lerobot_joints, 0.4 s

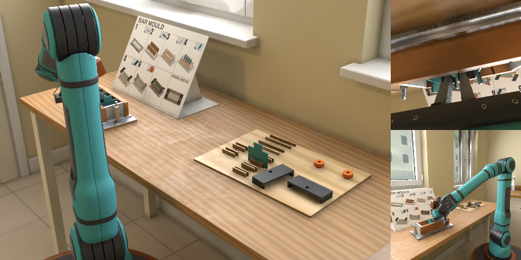R joints -85 -6 125 -55 62 106, 270 505 850, 73 9 -67, -12 99 0, 15. Camera -245 -1209 1561, 41 80 -43, 88 -47 -3
{"j1.pos": -84.6, "j2.pos": -5.6, "j3.pos": 125.4, "j4.pos": -55.1, "j5.pos": 61.9, "j6.pos": 106.2, "grip.pos": 14}

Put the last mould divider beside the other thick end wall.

{"j1.pos": -83.6, "j2.pos": -8.7, "j3.pos": 122.2, "j4.pos": -52.3, "j5.pos": 66.7, "j6.pos": 101.4, "grip.pos": 20}
